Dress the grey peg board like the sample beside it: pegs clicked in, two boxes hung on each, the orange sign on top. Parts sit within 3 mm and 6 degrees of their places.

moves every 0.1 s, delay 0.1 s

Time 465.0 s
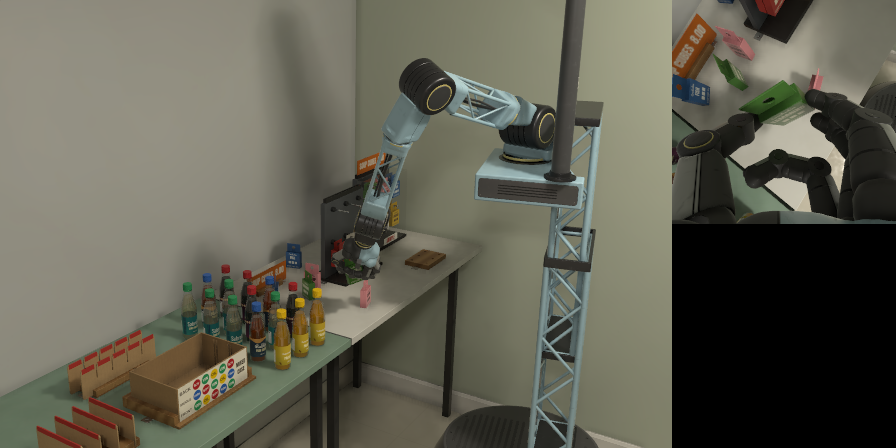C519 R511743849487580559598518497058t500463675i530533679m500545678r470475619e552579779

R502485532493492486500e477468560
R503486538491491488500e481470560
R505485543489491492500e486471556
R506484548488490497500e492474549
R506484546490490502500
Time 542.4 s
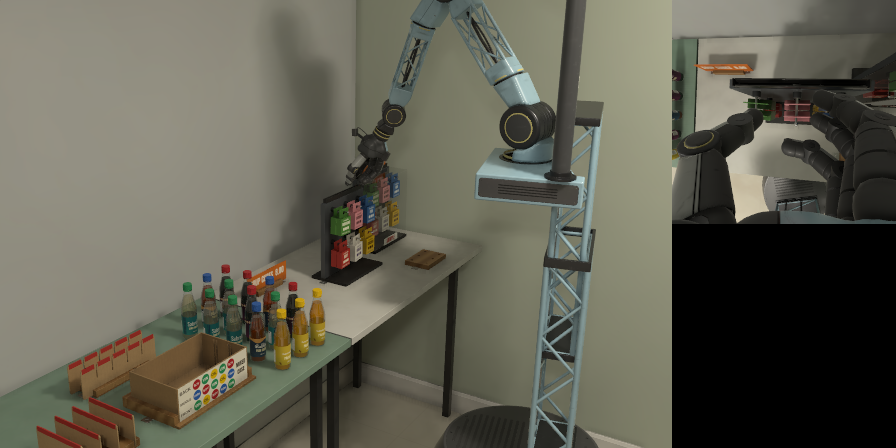C519 R510689930456588516550509586060t500461676i530542678m500545678r470510661e583525891

R451500475509484493500r500505502
R451500475508485493500r500505502
R451500476507484493500r500505502
R451500476507484493500r500505502
R453500477507484493500r500505502
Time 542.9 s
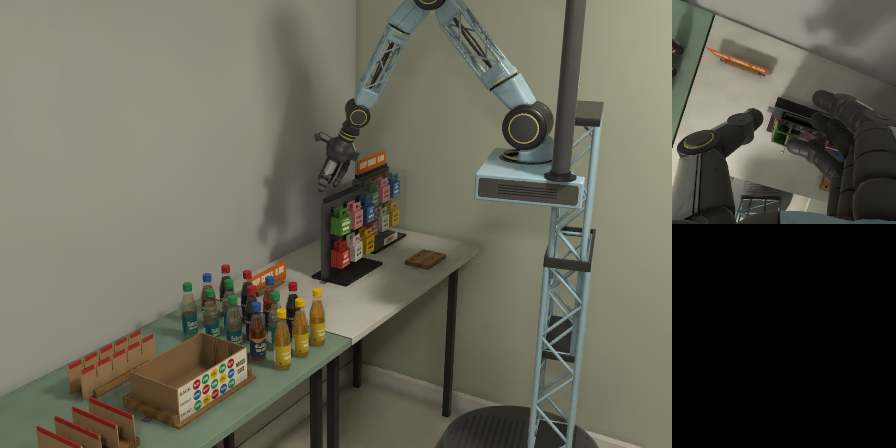C519 R484689917463591518522490597060t500461676i530542678m500545678r470517664e568531882

R455505477506484493500r500505502e478520502
R460512480505484492500r500505502
R467523485504483492500r500505502
R472531487504483493500
R476537488503483493500r500503501
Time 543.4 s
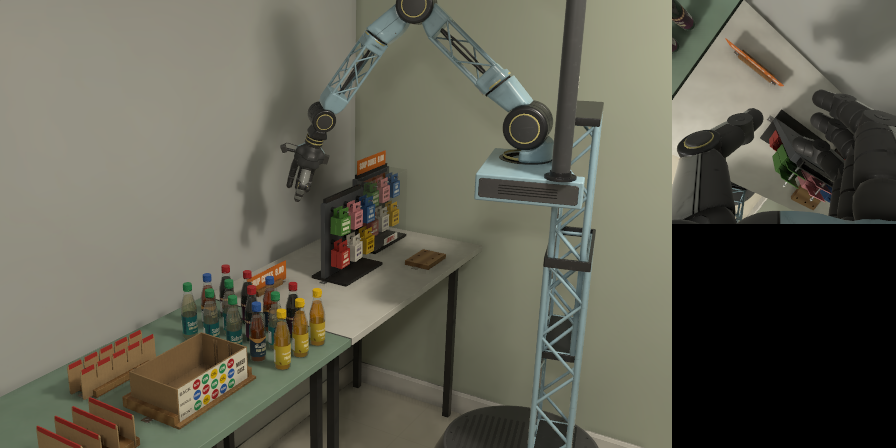C519 R463697906472595517490480597060t500461676i530542678m500545678r470524667e555545885

R478539489502483493500r500502501
R479540490502483493500r500501501
R479539490502483493500r500501501
R479539489502482494500r500501501e478544515
R479539490501482494500r500501501e480546515
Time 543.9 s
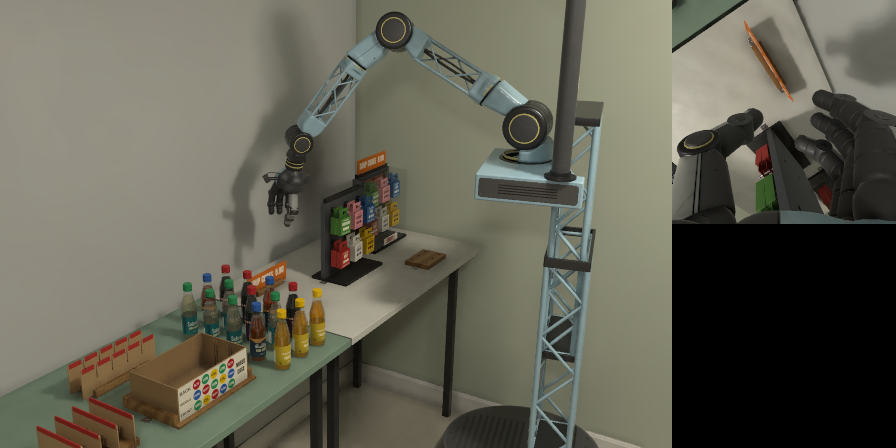C519 R451717900481597514457479588060t500461676i530542678m500545678r470526668e541568893

R480538491500482495500r500501501e482546512
R480537490500482495500r500501501e484547510
R480537490500482496500r500501501
R480537491499482496500r500501501
R482538492499484497500r500501501
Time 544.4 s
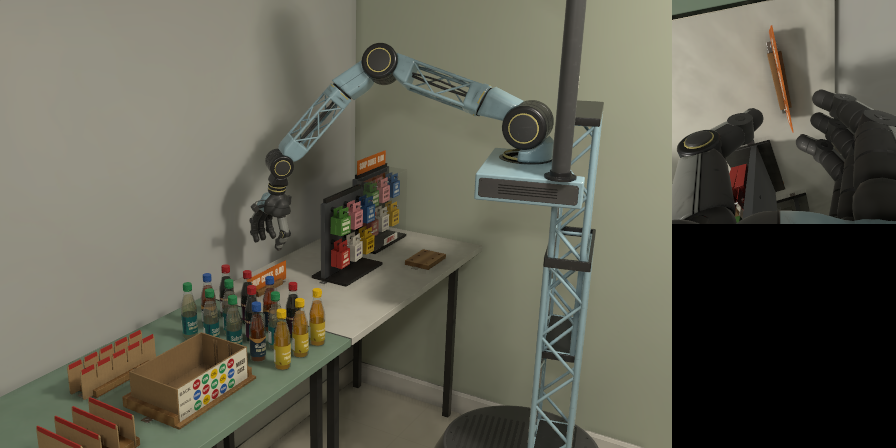C519 R440738895488599509428485568060t500461676i530542678m500545678r470528670e532594898

R485537492499487497500r500501501
R490536494500491498500r500501501
R495534498500495500500r500501501
R498530500r500501501e497526500
R500524500r500501501e498520500
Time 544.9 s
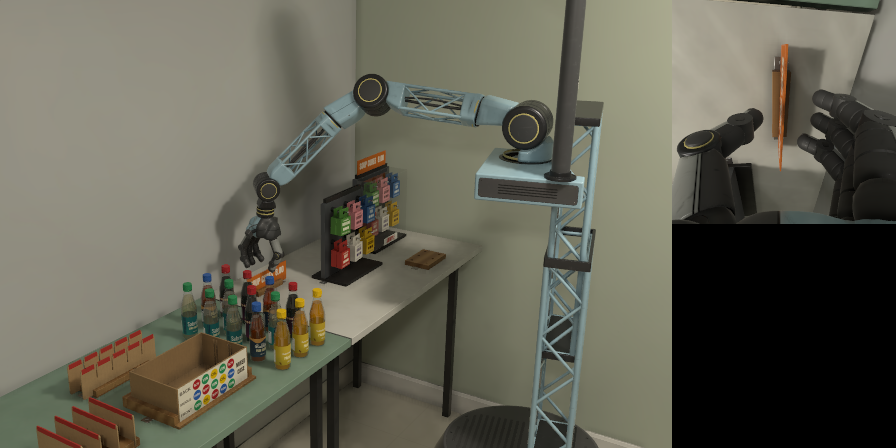C519 R434756892492599506417490554060t500461676i530542678m500545678r470530671e528612897

R500516500r500501501e498514499
R500509499r500501501
R501504500r500501501
Rr500501501
Rr500501501
